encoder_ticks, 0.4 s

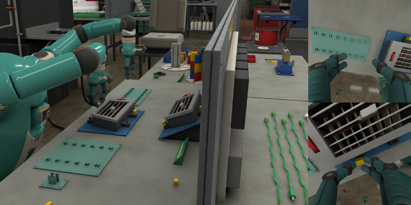R joints 139 4 -79 75 -71 87 42, 323 224 56, -2 -4 -100, -52 -85 4, 11, tips 0 -15 146, 12 16 147, -12 10 146. L joints 118 105 -71 107 -70 102 -59, 435 400 143, 0 0 -100, -3 -100 0, 60, tips 0 39 145, 12 -38 147, -12 -38 147. Torso joints 373. Base. Camera 663 -1210 554, -6 94 -32, 100 7 0
3631,2093,1150,2905,1241,3040,2523,11,0,-15,146,12,16,147,-12,10,146,3387,3237,1243,3269,1252,3204,1374,60,0,39,145,12,-38,147,-12,-38,147,373,0,0,2048

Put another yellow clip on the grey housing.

3627,2099,1147,2920,1231,3026,2531,8,0,-13,145,12,13,146,-12,11,146,3387,3237,1243,3269,1252,3204,1374,60,0,39,146,12,-38,147,-12,-38,147,373,0,0,2048
